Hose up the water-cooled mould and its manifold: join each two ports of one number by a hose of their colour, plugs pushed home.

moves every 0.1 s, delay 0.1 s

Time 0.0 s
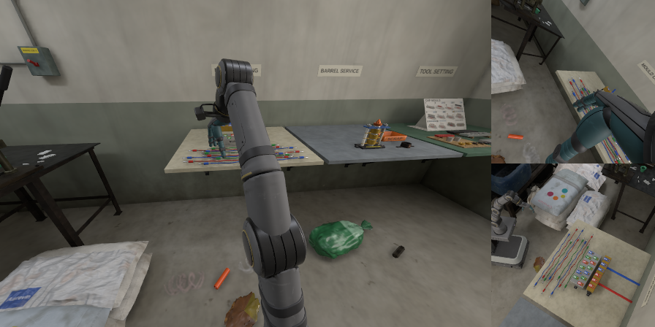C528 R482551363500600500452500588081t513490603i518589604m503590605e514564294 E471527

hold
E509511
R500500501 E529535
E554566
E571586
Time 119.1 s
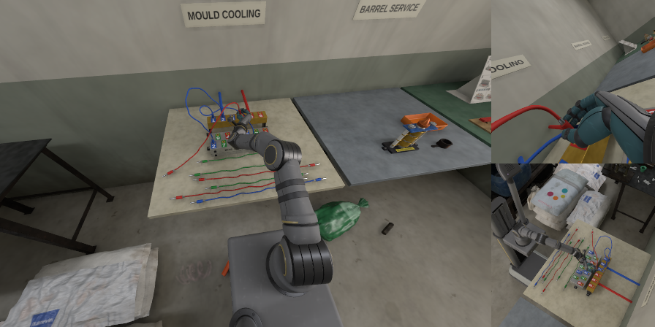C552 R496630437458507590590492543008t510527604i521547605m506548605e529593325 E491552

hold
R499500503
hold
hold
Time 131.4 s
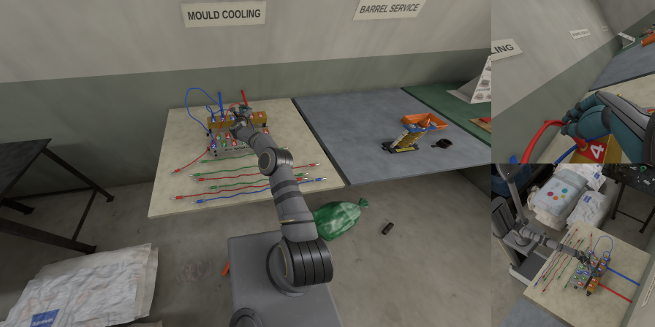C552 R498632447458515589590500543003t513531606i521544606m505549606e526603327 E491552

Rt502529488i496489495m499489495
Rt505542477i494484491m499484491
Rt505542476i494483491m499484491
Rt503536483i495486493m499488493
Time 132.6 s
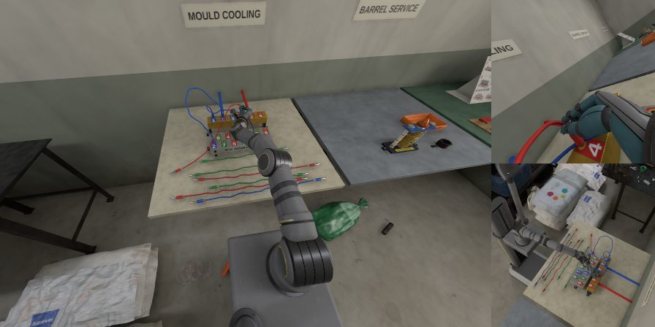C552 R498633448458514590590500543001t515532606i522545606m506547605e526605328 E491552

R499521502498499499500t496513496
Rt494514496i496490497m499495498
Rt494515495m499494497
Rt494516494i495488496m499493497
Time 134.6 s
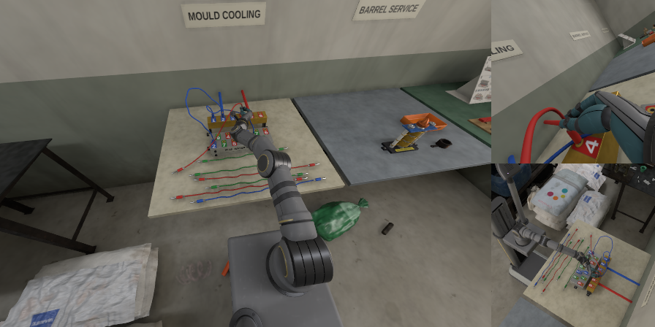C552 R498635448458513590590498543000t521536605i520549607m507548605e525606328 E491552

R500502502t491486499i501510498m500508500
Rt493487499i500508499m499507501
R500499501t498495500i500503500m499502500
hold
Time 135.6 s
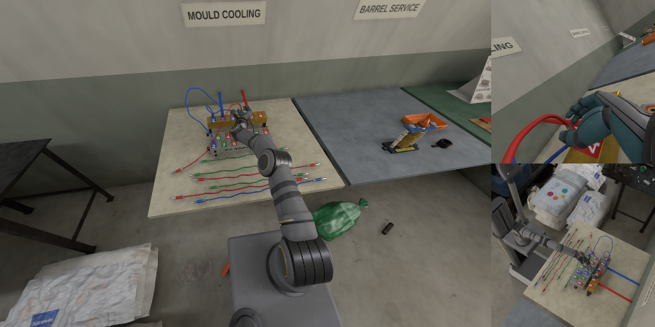C552 R498635447457515589590500543021t512523605i520556605m505557605e526605327 E491552

R500492500t500502500i500498500m500498500
R500492500t501507498i500497499m500497499
Rt501515495i499493498m500493497
Rt500501500i500501500m500499500
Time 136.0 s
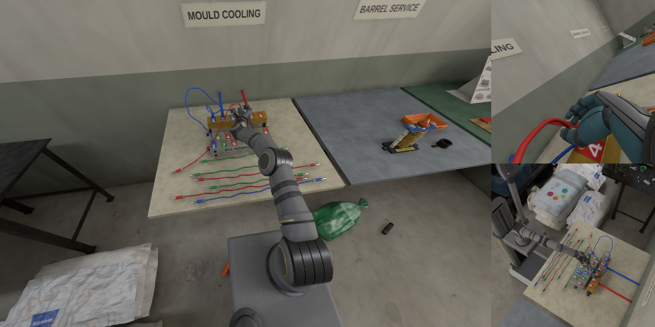C552 R498632447457515589590500543015t513527604i520554605m505554605e526603327 E491552

R499500501t500494501i500502501m500502501
Rt500491502
Rt500492502
Rt500498501
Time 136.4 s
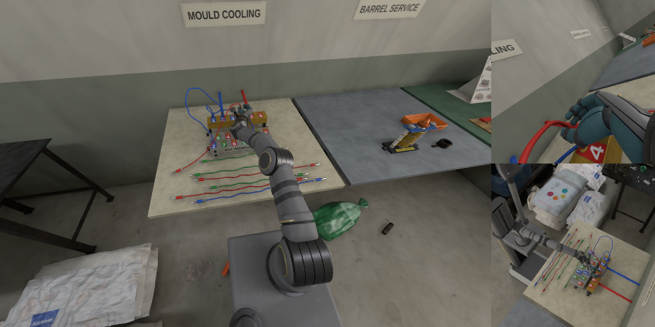C552 R498631447457515589590500543015t513526604i520554605m505554605e526602327 E491552

Rt500504500i500497500m500497500
Rt500508499i500496500m500496500
Ri500496500m500496500
Rt500505500i500496500m500496500
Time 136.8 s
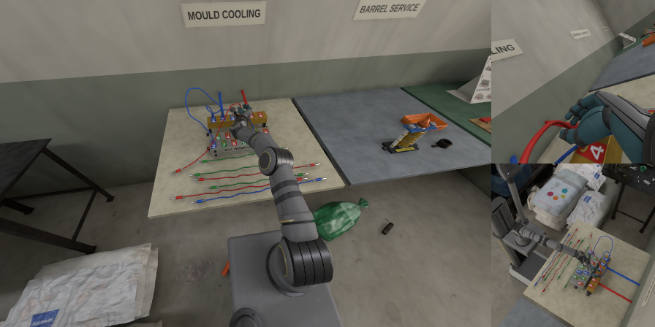C552 R498631447457515589590500543013t513526605i520552605m505552605e526602327 E491552

Rt500504500i500496500m500496500
Rt500504500i500496500m500495500
Rt500505500i500495500m500495500
Rt500505500i500495500m500495500
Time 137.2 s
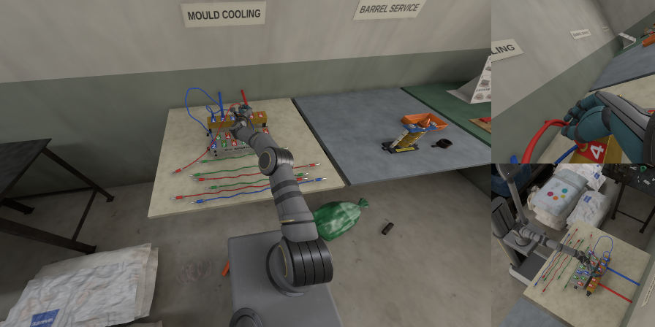C552 R498631447457515589590500543005t513530605i520548605m505548605e526602327 E491552

Rt500507499i500495500m500499499
Rt500502499i500495499
Ri500494499
Rt500508498i499497499m500497499
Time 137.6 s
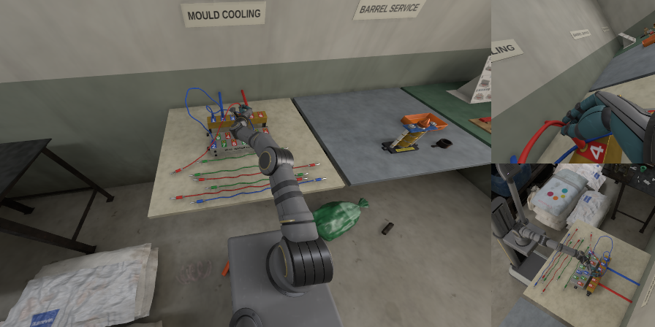C552 R498631447457515589590500543003t513531606i520544606m506548606e526602327 E491552

Rt502524491i497491496m499490496
Rt504537481i495486492m498484491
Rt504537480i495484492
Rt503530486i496487494m499488493
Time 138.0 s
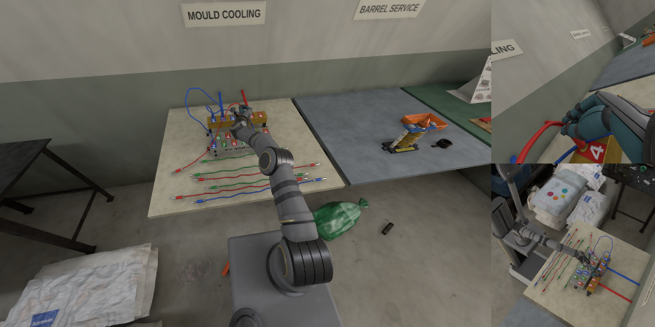C552 R498631447457515589590500543001t514531606i521544606m506546606e526602327 E491552

Rt501522491i497490496m498491495
R500503502t501523491i497489496
R500506502
R499513501t502524490m499490495
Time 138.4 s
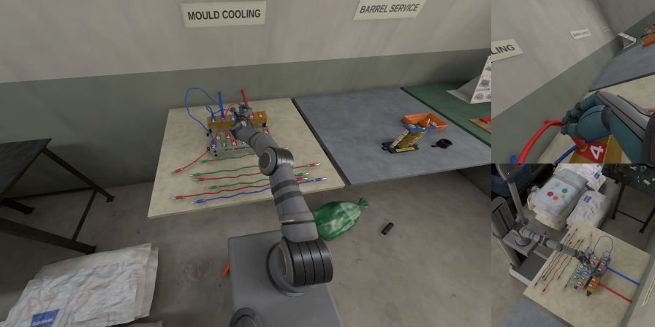C552 R498631447457515589590500543001t513532606i521544606m506546605e526602327 E491552

R499519501t502528487i496487494m499489494
R499524502499500501500t502532484i495486493m499487493
R499526502t502535481i493484492m498485491
R498524502t501533483i492485493m500486493
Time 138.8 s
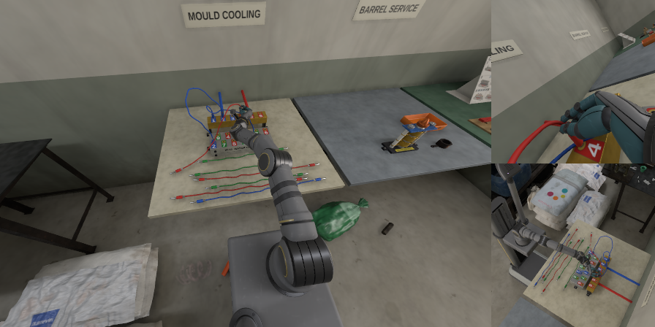C552 R498633448458513590590499543000t516532606i524544606m504545605e526605328 E491552

Rt501527488i496485494m501489495
R498522502t499522491i496487495m500491496
Rt497517494i495490497m499494498
Rt495512496i493492498m497495499
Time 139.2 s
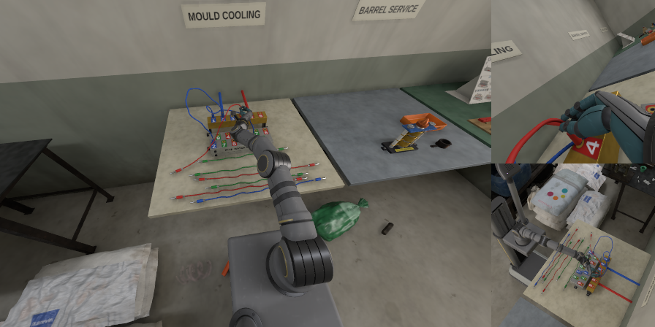C552 R498635448458512590590499543000t519533606i526546606m508545605e525607329 E491552

hold
Rt494513496i496490497m499494498
Rt494515495i496489496m499493497
Rt495516494
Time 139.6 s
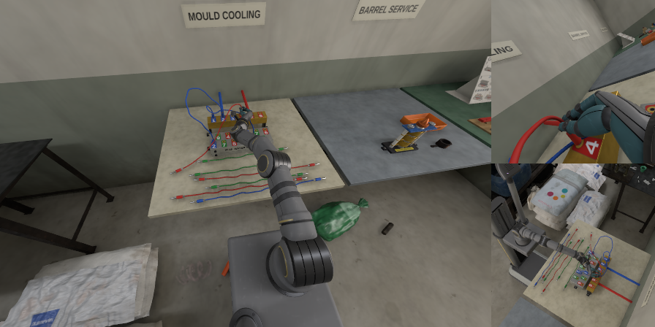C552 R498635448458512590590499543001t520533606i522547607m506546606e525606329 E491552

Rt494517494i496488496m498492497
R498517502t495518493i496486495m498491496
Rt495519493i495486495
Rt494520492i494486495m499490495
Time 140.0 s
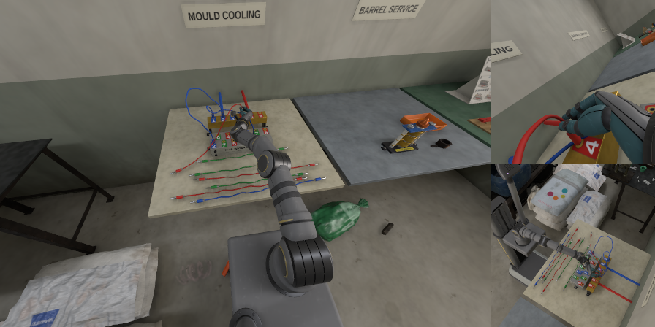C552 R498635448458512590590499543001t520533606i523548607m506546606e525606329 E491552

R497517502t494521492i494485495
Rt495522491m499489495
Rt496523491i495484494
Rt495525489i494484494m498489494
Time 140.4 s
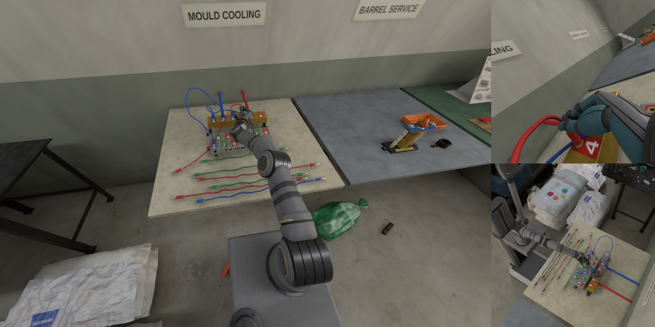C552 R498635448458512590590499543001t521533606i523547607m506546606e525606328 E491552

R498517502t495526489m498488494
R498522502t495526488i493483493
R498524502t494528488i491482493m498486493
R497520502t494529487
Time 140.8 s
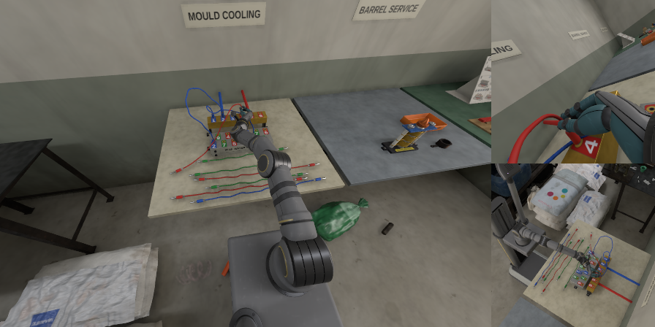C552 R499635448458512590590499543000t523534606i527547607m508546606e525606328 E491552

R497516502t494530487i490481493
R496517502t496531486i493479492m499484492
R496515502t496527488i494481492m501486493
Rt495522491i496484494m501489495
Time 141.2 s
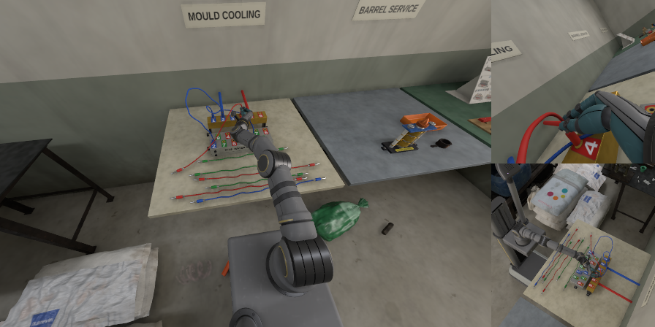C552 R499635448458512590590499543000t520534606i522548607m504546606e525606328 E491552

Rt494516494i496486495m499492496
Rt491512496i493488496m498493497
R497514503
hold
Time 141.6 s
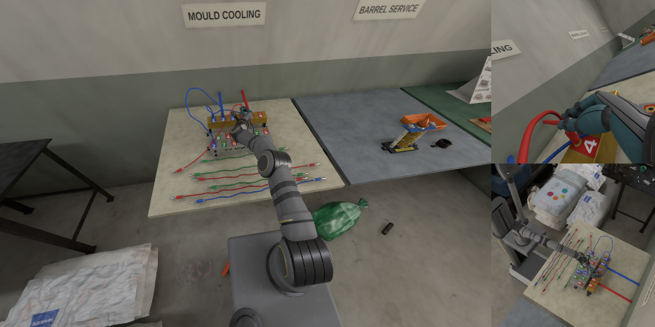C552 R499635448458513590590499543001t522534606i525548607m506547606e526606328 E491552

R497513503
R498510502
R498507501
R499503501
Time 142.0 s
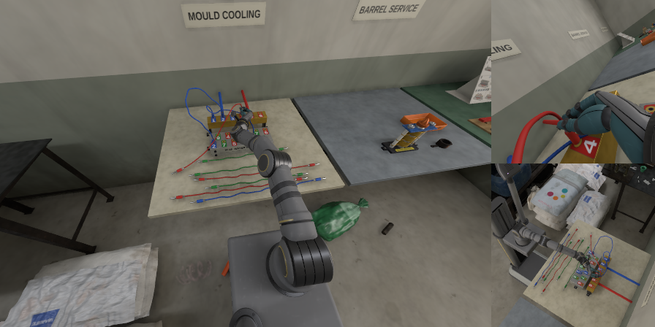C552 R499635447458513590590499543002t523533606i523548607m505547606e526606328 E491552

R500501501
R500502501498500500500
hold
hold
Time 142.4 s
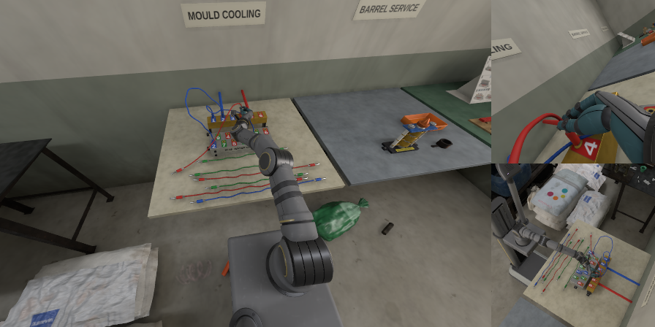C552 R499634447458514589590500543002t523533606i522547607m505547606e526604327 E491552

hold
R499503501t491510497i497492497m500495497
Rt490500499i498500499m500503499
R500502501t490490499i499510499m500511499
R501502500t491487499i499515500m500513500e505499501
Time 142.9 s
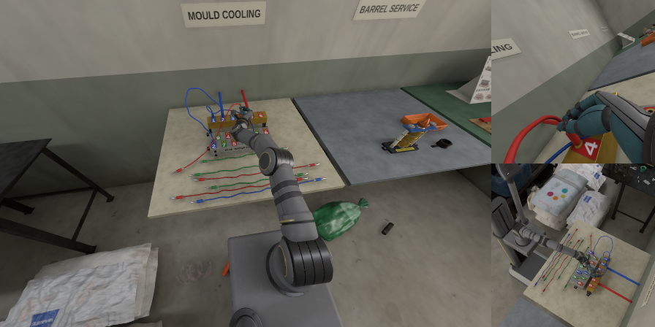C552 R499634446458515589590500543004t520531606i521547606m506548606e527603327 E491552

R506497492498499500500t494487498i499513499m500512500
R510491482497498498500t498492499i499506499m500505500
R513488479492496495500t500497499
R514487481487493492500
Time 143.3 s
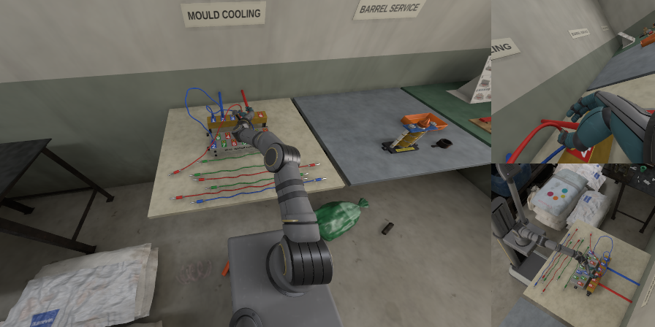C552 R501633442456517588590500544029t512519604i520560605m506560605e530598327 E491552

R513487485484492490500
R513488487483491489500
R511488489482491489500
R511488490483491490500
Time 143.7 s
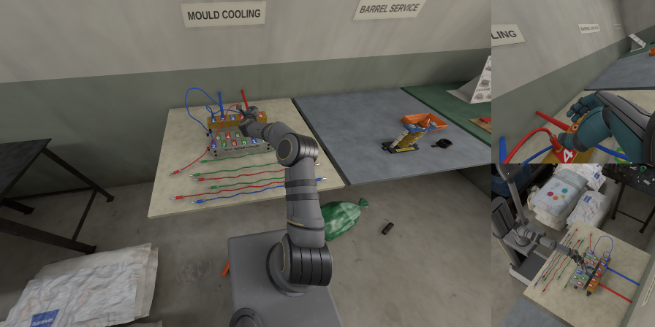C552 R505629437452538579585499552028t513519604i520560605m506560605e537584322 E491552

R509489492485491491500
R507491494488493493500
R504495496492495495500
hold
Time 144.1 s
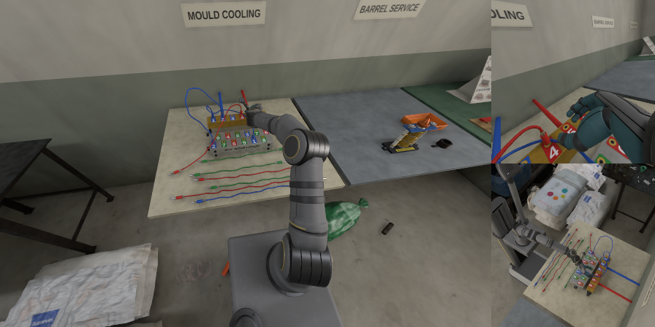C552 R508626433450555567580500560028t513519604i520560605m506560605e539577317 E491552

hold
hold
hold
R500507498496501498500
R502513495493502495500
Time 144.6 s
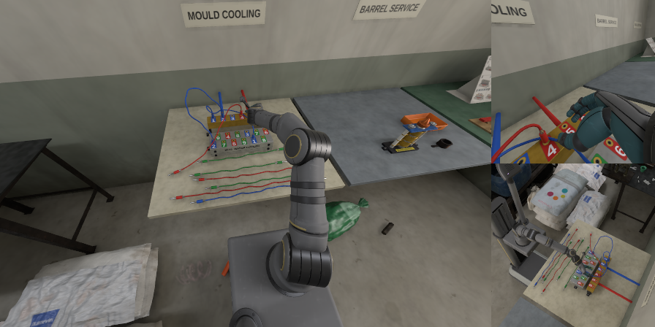C552 R509626433449557565579500562028t513519604i520560605m506560605e540576316 E491552

R503519492489504492500
R504524491487505490500
R502530494487505490500
R499534498488504491500
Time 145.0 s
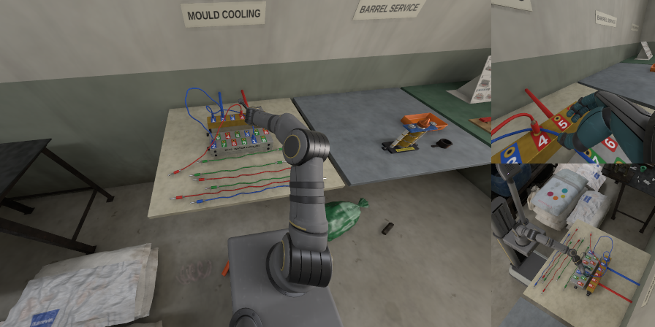C552 R510631430457567560581500558028t513519604i520560605m506560605e539577317 E491552

R495533504
R494527508496501497500
R495517507
hold
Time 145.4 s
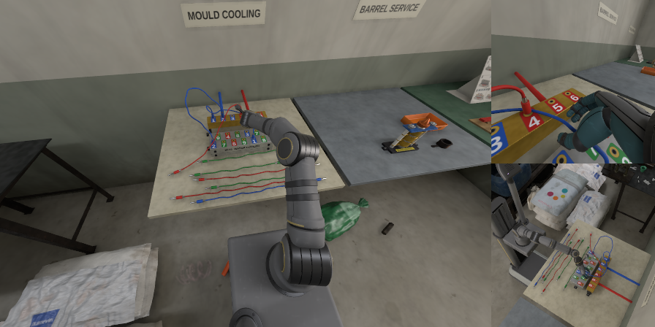C552 R510642430464576554583500556028t513519604i520560605m506560605e536583321 E491552

hold
R499501501
hold
Rt500502500i500498500m500497500
Rt500505500i500496500m500495500
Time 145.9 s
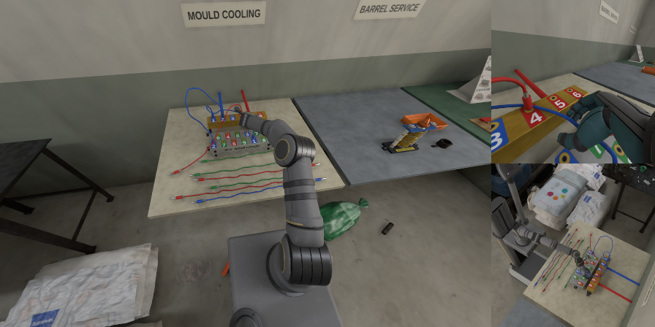C552 R509644431465577553583500556028t513519604i520560605m506560605e536585322 E491552

Ri500496500m500495500
Ri500496500m500495500
Rt500503500i500496500m500494500
Rt500503500i500496500m500495500
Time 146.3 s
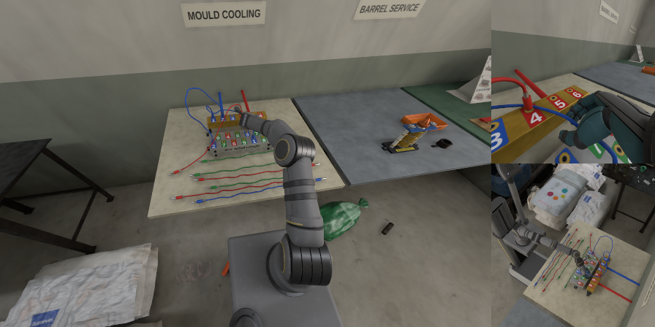C552 R509644431465577553583500556019t513523604i520555605m506554605e535585322 E491552

Rt500503500i500496500m500494499
Rt500503500i500496500m500494499
Rt500503500i500496500m500495500
Rt500504500i500495500m500496500
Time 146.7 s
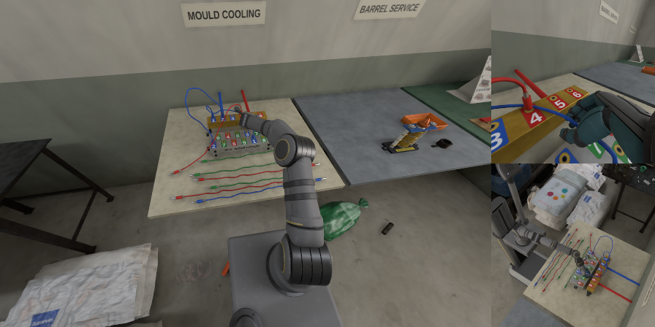C552 R509644431465577553583500556010t513526604i520550605m506547605e535585322 E491552

Ri500495500m500496500
Rt499504500i500495500m500495500
Rt499504500i500495500m500495500
Rt500504500i500494499m500495500
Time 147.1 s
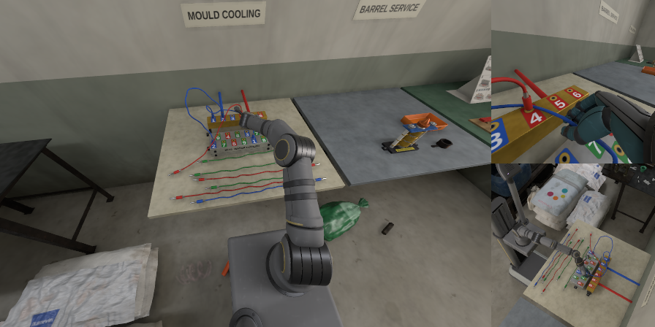C552 R509644431465577553583500556001t513530604i520546606m506542605e535585322 E491552

Rt500504500i500494499
Rt500505500i499494498
Rt500506500
Rt500507499
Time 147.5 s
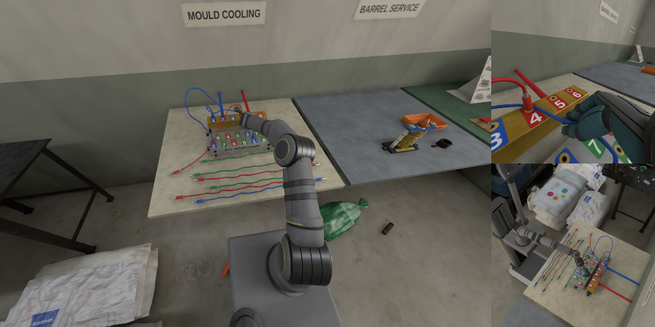C552 R509644431465577554583500555000t512532605i521542605m506539606e535585322 E491552

Rt500508499
Rt500507498i499498499m499496498
Rt501512496i498495499m499494497
Rt502517493i497493497m498491495
Ri497492497
hold
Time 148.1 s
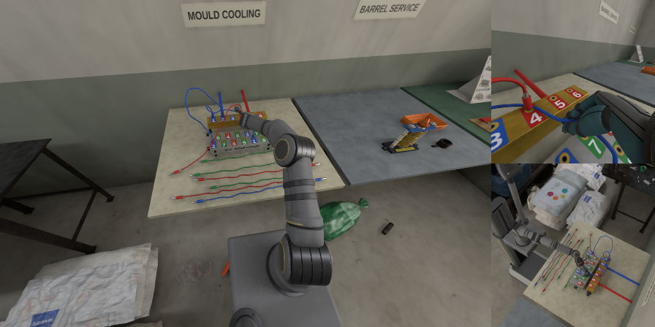C552 R509644431465577554583500555000t514536605i520541605m506539606e535585322 E491552

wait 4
R500499501
R500494503501499501500
R501488507502497502500
R501487511503496503500
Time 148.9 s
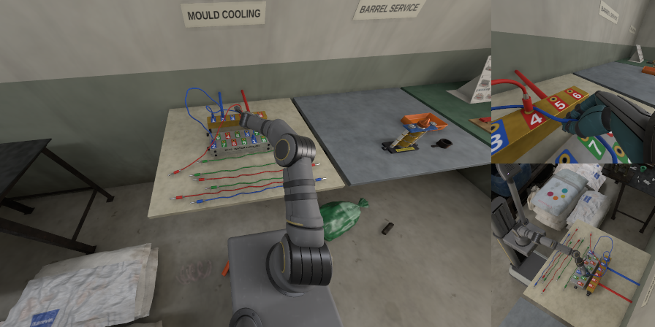C552 R509643431464576554583500556000t514536605i520541605m506539606e536585322 E491552

R500488516504495503500
R498493519504495503500
R497496522505495503500
R497499524505495504500
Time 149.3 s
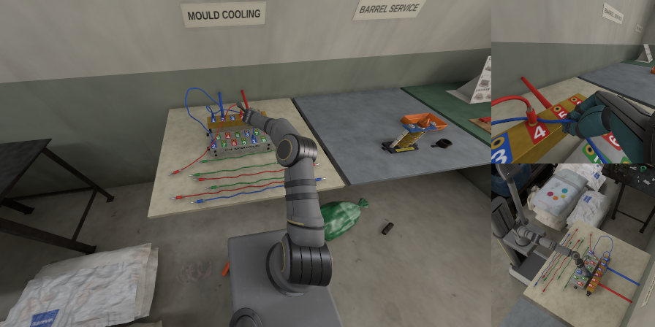C552 R509639436459573555580500560000t513535605i520540605m506538606e537586323 E491552

R496500524505495504500
R494500525505495505500
R493499524506495505500
R492499523506495506500
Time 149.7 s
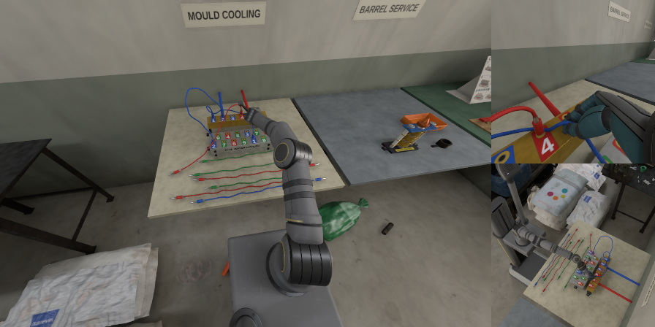C552 R508640443452567557576500564000t512534605i520539604m506538605e537593326 E491552

R492499521506496505500
R494499516504497504500
R495499511
hold
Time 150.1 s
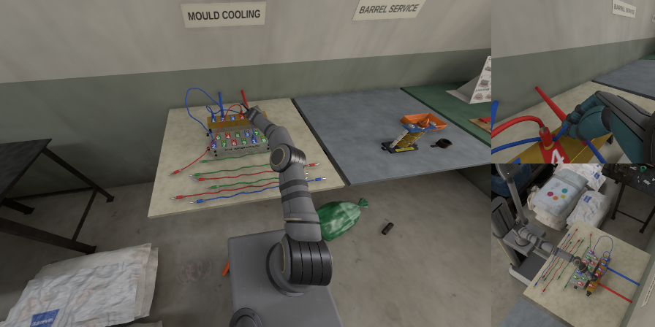C552 R507639448446561558574500568000t509532605i519536603m506538605e535601328 E491552

hold
hold
R499500504
R502502503
R504502503
